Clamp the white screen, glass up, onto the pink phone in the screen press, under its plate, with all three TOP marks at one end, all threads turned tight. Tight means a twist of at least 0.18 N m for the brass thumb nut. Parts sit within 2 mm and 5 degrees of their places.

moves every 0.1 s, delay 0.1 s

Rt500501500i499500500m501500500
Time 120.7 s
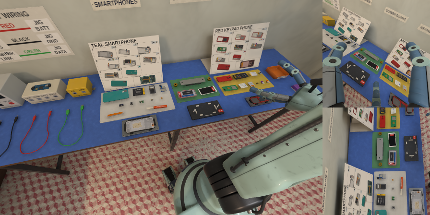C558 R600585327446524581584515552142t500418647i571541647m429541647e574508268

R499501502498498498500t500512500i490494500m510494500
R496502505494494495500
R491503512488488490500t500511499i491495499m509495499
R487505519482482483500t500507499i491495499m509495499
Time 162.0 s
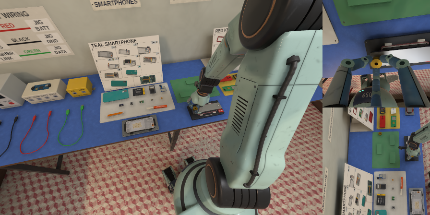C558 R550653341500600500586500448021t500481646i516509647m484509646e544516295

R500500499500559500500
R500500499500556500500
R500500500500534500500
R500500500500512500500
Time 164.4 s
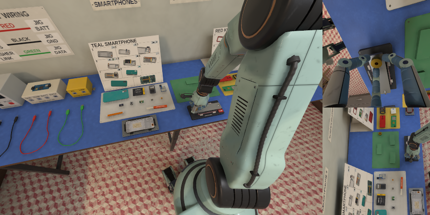C558 R550652340500600500542500591033t500476647i522512647m479512647e544516295

R500500500500441500500
R500500500500441499500
R500500500500441499500
R500500500500441500500
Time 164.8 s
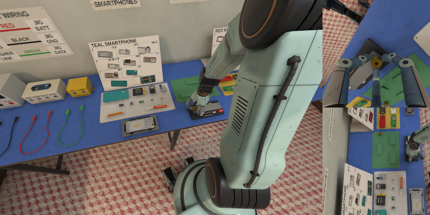C558 R550652340500600500455500589033t500476647i522512647m479512647e544516295

R500500500500440500500
R500500500500440499500
R500500500500441499500
R500500500500442499500
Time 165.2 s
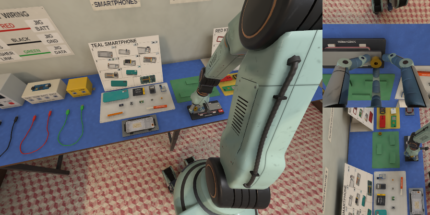C558 R550652341500600500402500520033t500476647i522512647m479512647e544516295

R500500500500441499500
R500500500499441500500
R500500500499441500500
R500500500500446500500
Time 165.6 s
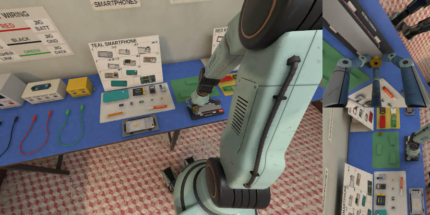C558 R550652341500600500423500436033t500476647i522512647m479512647e544516295

R500500500501466500500
hold
hold
hold
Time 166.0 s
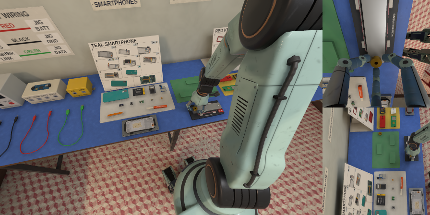C558 R550652341500600500466500406033t500476647i522512647m479512647e544516295

Rt500505500i494497499m504498500
R501501500500501500500
Rt500505500m504498500
R500500500500502500500t500505500i495498500m504498500
R500500500500504500500t500503498i497498498m504498498
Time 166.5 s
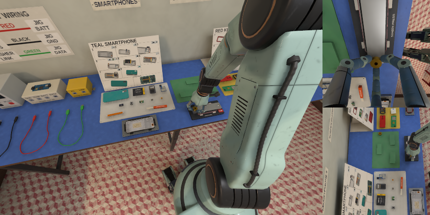C558 R550653341500600500465500406025t500480647i517510647m482511647e544516295

R500500500500509500500t500507496i491495495m509494495
R500501500500529500500t500511494i485492492m514491492
R500500500500548500500t500512495i485492492m515491492
R500499500500557500500
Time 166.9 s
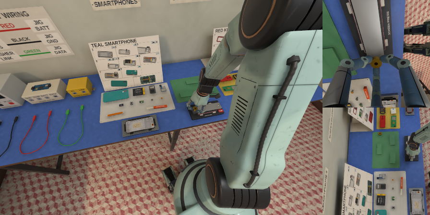C558 R550653341500600500445500416022t500481646i516509646m483510646e544516295

R500500500500558500500m514491493
R500500500500560501500
R500500500500559501500m513490493
R500500500500559500500
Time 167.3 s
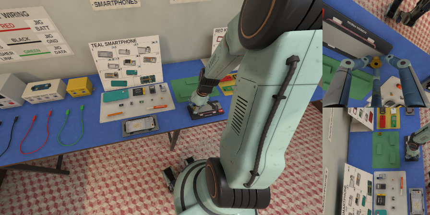C558 R550653341500600500401500489021t500482646i516509646m484510646e544516295

R500500500500559500500
R500500500500560501500
R501500500500560501500
R501500500500560500500
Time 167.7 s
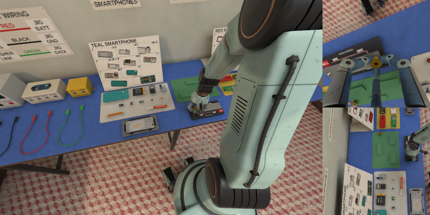C558 R550653341500600500429500570021t500482646i516509646m483510646e544516295

R500500500500558500500
R500500500500559501500
R500500500500560501500
R500500500500560500500
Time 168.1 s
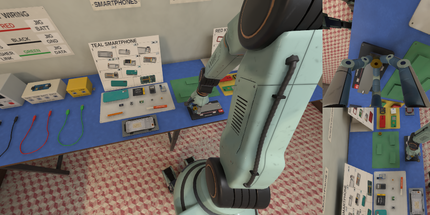C558 R550653341500600500510500600021t500482646i516509646m484510646e544516295

R500500500500559500500
R500500500501560500500
R500500499501560500500
R500500499500559500500
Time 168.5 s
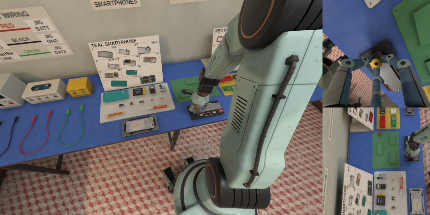C558 R550653341500600500584500554021t500482646i516509646m484510646e544516295

R500500500500560501500
R500500500500559500500
R500500500500559500500
R500500500500559500500
